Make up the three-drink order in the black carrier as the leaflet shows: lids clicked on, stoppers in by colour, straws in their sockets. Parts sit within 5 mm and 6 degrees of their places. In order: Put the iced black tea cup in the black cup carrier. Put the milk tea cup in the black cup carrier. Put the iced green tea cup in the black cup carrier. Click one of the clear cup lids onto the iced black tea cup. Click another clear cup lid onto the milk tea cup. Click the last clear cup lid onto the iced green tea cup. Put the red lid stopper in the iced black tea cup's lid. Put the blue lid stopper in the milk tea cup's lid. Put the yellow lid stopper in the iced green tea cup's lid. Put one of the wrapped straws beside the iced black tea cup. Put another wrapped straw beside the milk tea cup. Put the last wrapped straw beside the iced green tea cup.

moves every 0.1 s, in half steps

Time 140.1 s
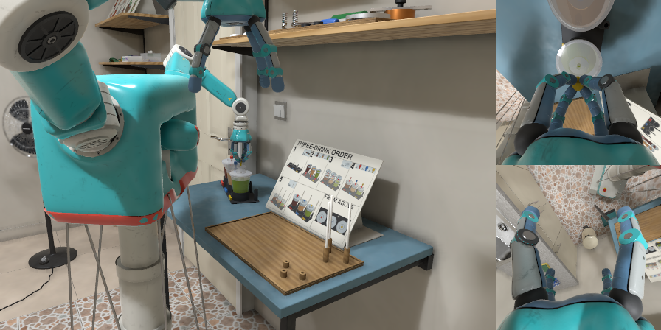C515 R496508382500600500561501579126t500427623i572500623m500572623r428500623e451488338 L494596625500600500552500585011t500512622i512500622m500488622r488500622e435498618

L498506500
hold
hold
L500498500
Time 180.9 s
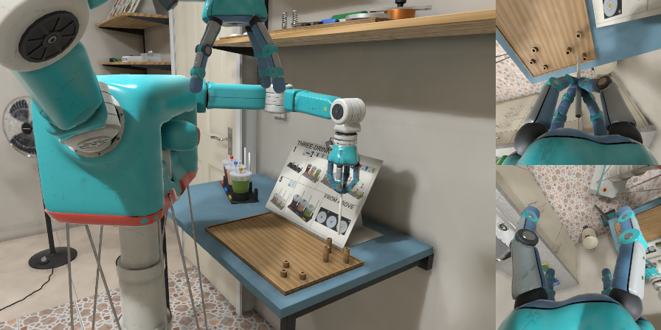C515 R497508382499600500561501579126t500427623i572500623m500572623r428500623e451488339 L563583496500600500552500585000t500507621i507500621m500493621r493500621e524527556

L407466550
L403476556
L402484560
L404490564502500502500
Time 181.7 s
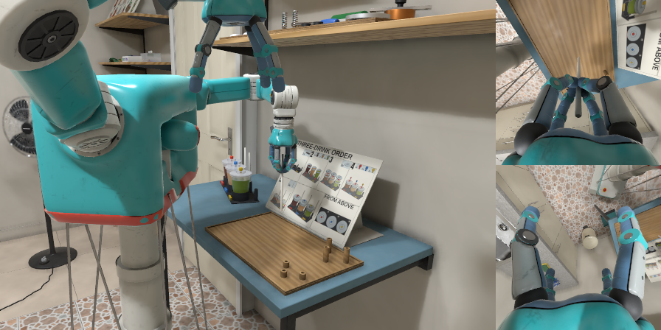C515 R496508382499600500561501579126t500427623i572500623m500572623r428500623e451488339 L525578525501600500552500585000t500507621i507500621m500493621r493500621e507520594

L429498588
L435498593
L444496598
L452496601
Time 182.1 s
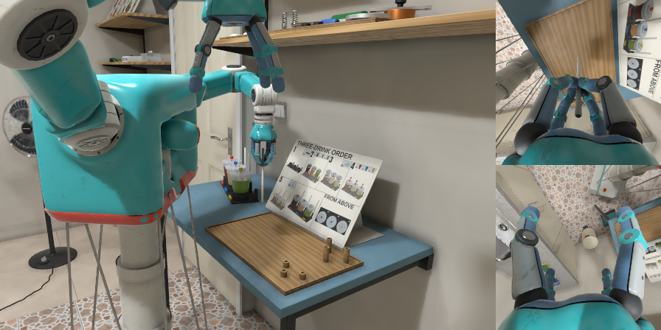C515 R496508382499600500561501579126t500427623i572500623m500572623r428500623e450488338 L512578546500600500552500585000t500507621i507500621m500493621r493500621e487514611

L460496603
L467496604
L475496609
L481496611
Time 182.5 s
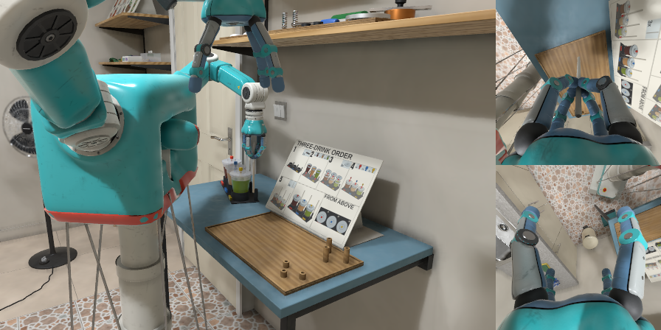C515 R496508382500600500561501579126t500427623i572500623m500572623r428500623e450488338 L506578569500600500552500585000t500507621i507500621m500493621r493500621e460503619

L489496612
L495498611500500498500e427470490
L502502612e445482492
L508504612
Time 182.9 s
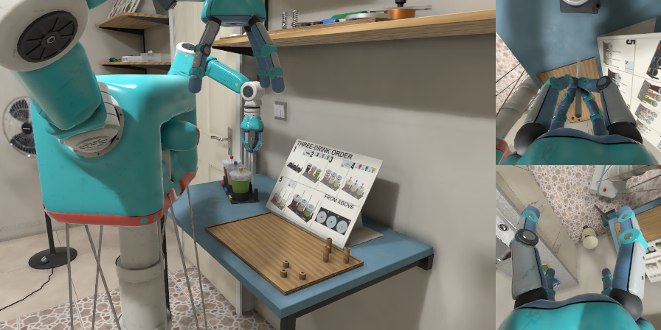C515 R496508382500600500561501579126t500427623i572500623m500572623r428500623e451488339 L505578594500600500552500585000t500507621i507500621m500493621r493500621e443496617

L514508611
L515514605
L515522591
L515530571
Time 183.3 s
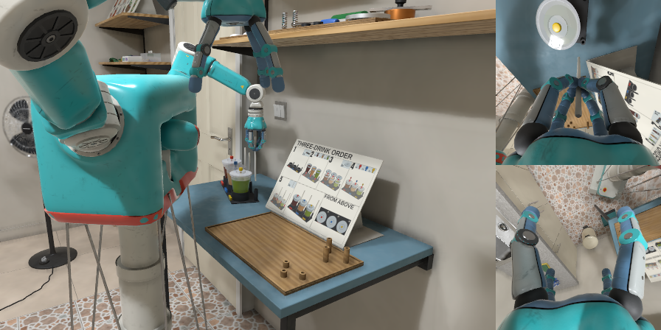C515 R496508382500600500561501579126t500427623i572500623m500572623r428500623e451488338 L509583615500600500552501585000t500507621i507500621m500494621r493500621e443495617

L508534541
L504532516
L500518502
hold
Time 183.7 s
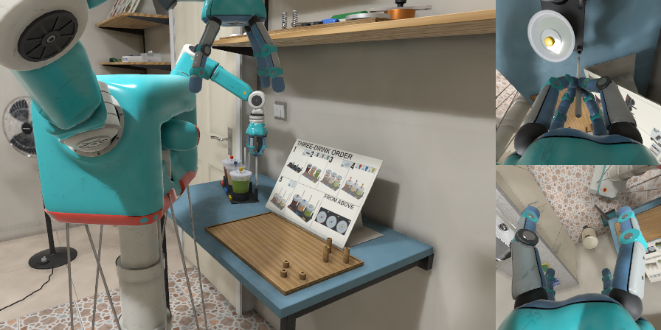C515 R496508382500600500561501579126t500427623i572500623m500572623r428500623e451488338 L510589618499600500552500585000t500507621i507500621m500493621r493500621e446498618

hold
hold
hold
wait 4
L497504510
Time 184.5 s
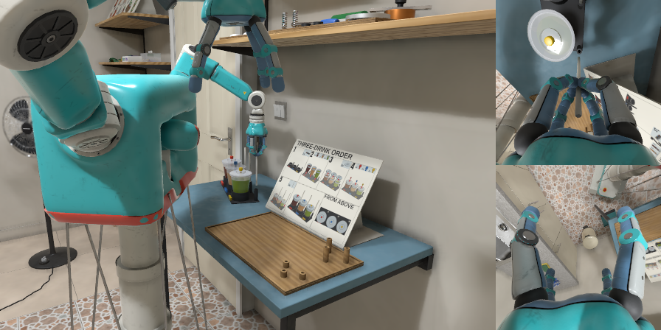C515 R496508382500600500561501579126t500427623i572500623m500572623r428500623e451488338 L510589618500600500552500585000t500507621i507500621m500493621r493500621e446498618

L496512521
L498518516
L499518508
L498518502
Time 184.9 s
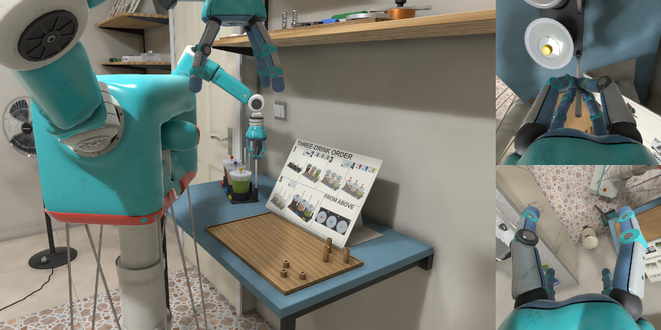C515 R496508382500600500561501579126t500427623i572500623m500572623r428500623e451488338 L509593621500600500552500585000t500507621i507500621m500493621r493500621e448499619

L498514500
hold
L500500500500498498500
hold
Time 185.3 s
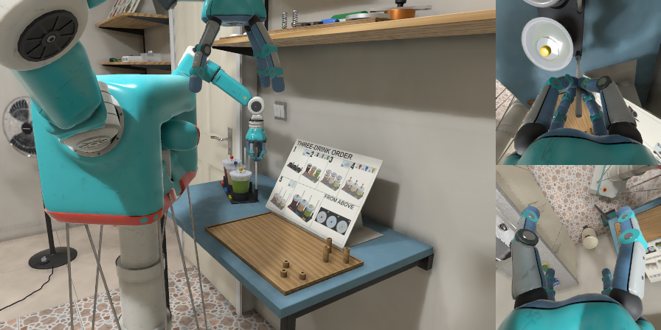C515 R496508382500600500561501579126t500427623i572500623m500572623r428500623e451488338 L509594621500600500552500585000t500507621i507500621m500494621r493500621e448499619

hold
L500512500
L500530498
L500542498
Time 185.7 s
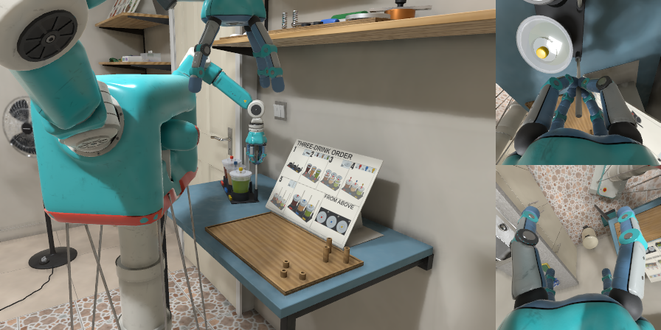C515 R496508382500600500561501579126t500427623i572500623m500572623r428500623e451488338 L509599621500600500552500586000t500507621i507500621m500493621r493500621e450501619

L500542500
L498534500
L498524500
L498512500
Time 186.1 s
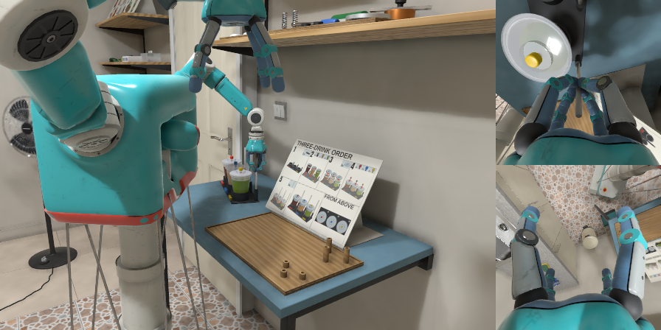C515 R496508382500600500561501579126t500427623i572500623m500572623r428500623e451488338 L509606621500600500552500586000t500507621i507500621m500494621r493500621e453504620

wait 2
L500498500t500486491i479500486m500520486r520500486
Lt500499500i499500500m500501500r501500500
L500496500t500501500i501500500m500499500r499500500
L498496500t500502500i502500500m500498500r498500500
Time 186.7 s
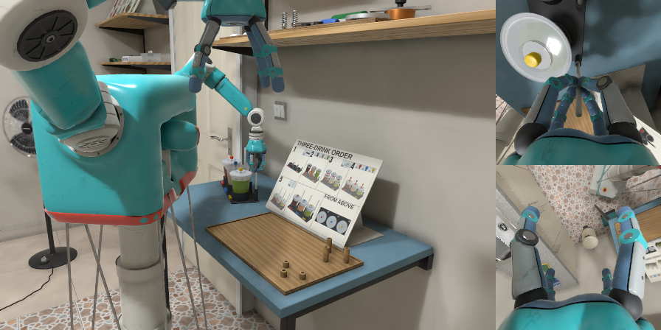C515 R496508382500600500561501579126t500427623i572500623m500572623r428500623e451488338 L509606621500600500552500586004t500509622i509500622m500492622r491500622e453504620

L498496500t500503499i503500499m500497499r497500499
L500492500t500509500i509500500m500491500r492500500
L500478500t500518501i519500501m500481501r482500501
L498462500t500525502i525500502m500475502r475500502
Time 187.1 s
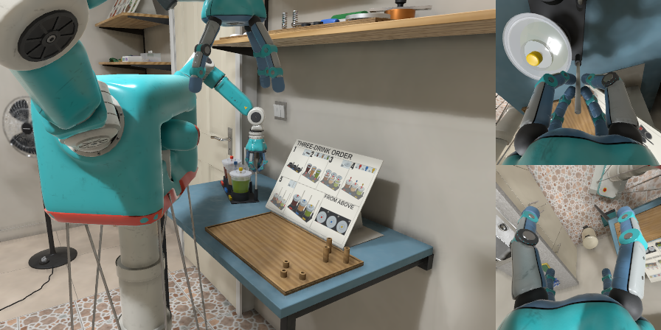C515 R496508382500600500561501579126t500427623i572500623m500572623r428500623e451488338 L509605621500600500552500586015t500515622i514500622m500486621r486500621e453503620

L498442500t500527501i529500501m500471501r471500501
L500424496t500528500i529500500m500471500r470500500
L497414490t500527500i529500500m500471500r471500500
L494412479t500527500i529500500m500471500r471500500e459476490
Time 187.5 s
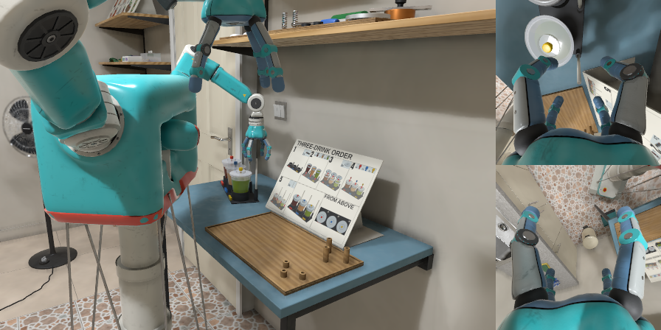C515 R496508382500600500561501579126t500427623i572500623m500572623r428500623e451488338 L509589620501600500552500586090t500553624i551500624m500450624r449500624e446497618

L487420455t500517500i522500499m500478499r478500499e459480490
L481434430t500509500m500487499r487500499e465482490
L477452412500502502500t500504499e477484490
L476470404e485492495
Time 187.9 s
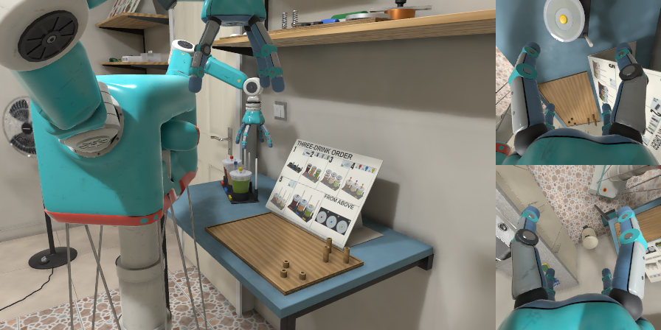C515 R496508382500600500561501579126t500427623i572500623m500572623r428500623e451488339 L506575606500600501552499585126t500571624i572500623m500427623r427500623e438493616

L476492406
L479510418t500501500
L486530441
L492540465
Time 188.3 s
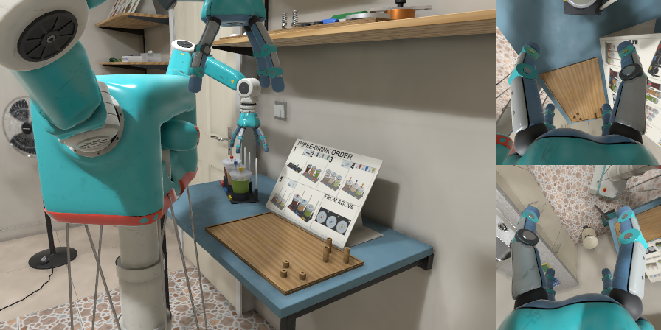C515 R496508382500600500561501579126t500427623i572500623m500572623r428500623e451488339 L501576589500600501552499585126t500573623i572500623m500427623r427500623e440493616

L496532482
hold
L498488500
L498472500
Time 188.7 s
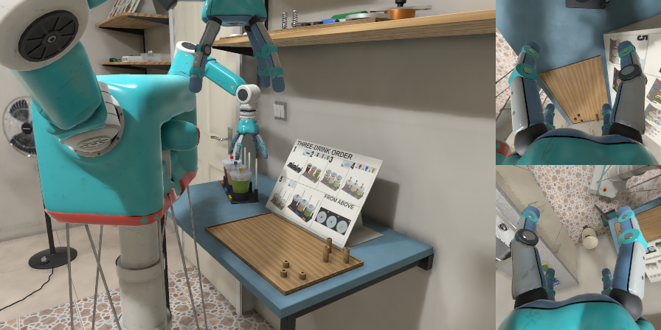C515 R496508382500600500561501579126t500427623i572500623m500572623r428500623e451488339 L501580587500600500552500585126t500573623i572500623m500427623r427500623e442494617

L498478500
L498490500
hold
L500498500
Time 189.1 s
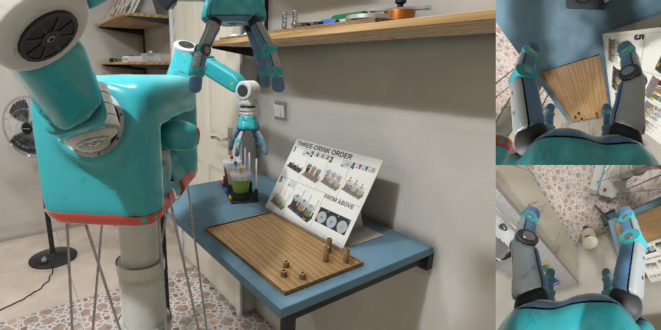C515 R496508382500600500561501579126t500427623i572500623m500572623r428500623e451488339 L501577587500600500552500585126t500573623i572500623m500427623r427500623e441494616

hold
hold
hold
hold
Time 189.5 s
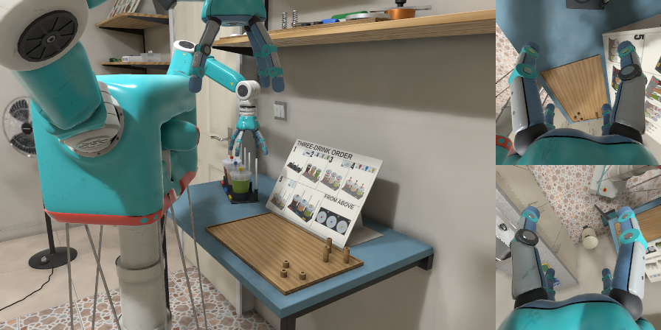C515 R496508382500600500561501579126t500427623i572500623m500572623r428500623e451488339 L501577587500600500552500585126t500573623i572500623m500427623r427500623e441494617

hold
hold
hold
hold
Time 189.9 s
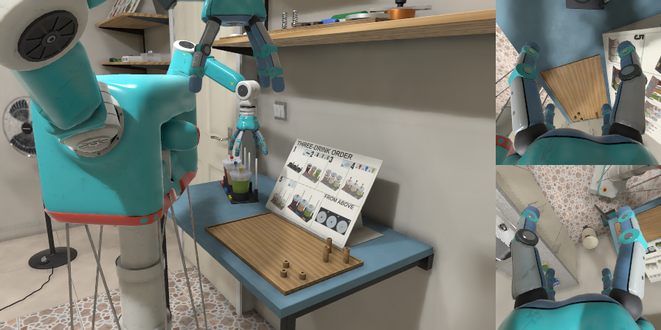C515 R496508382500600500561501579126t500427623i572500623m500572623r428500623e451488339 L501577587500600500552500585126t500573623i572500623m500427623r427500623e441494617

done
